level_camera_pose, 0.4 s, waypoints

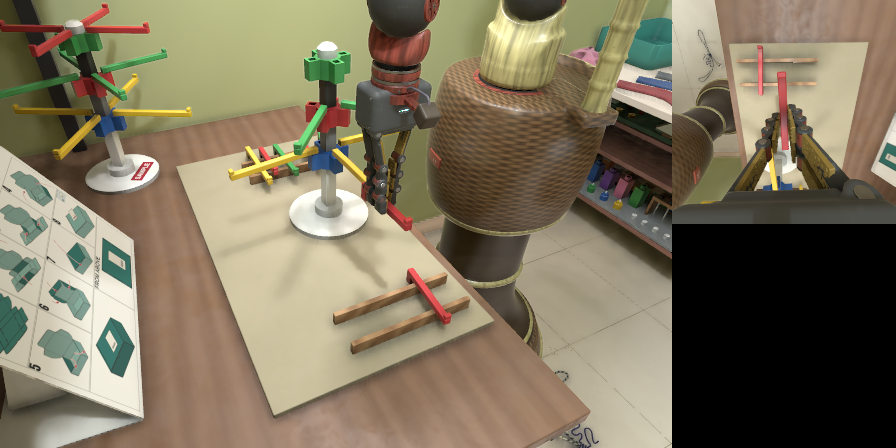R 75 408 586, -1 100 -1, -89 -2 -46, 11. Base. Camera 634, 0 62 78, 100 0 0
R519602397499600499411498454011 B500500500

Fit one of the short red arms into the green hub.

R514571416500600500413500451001
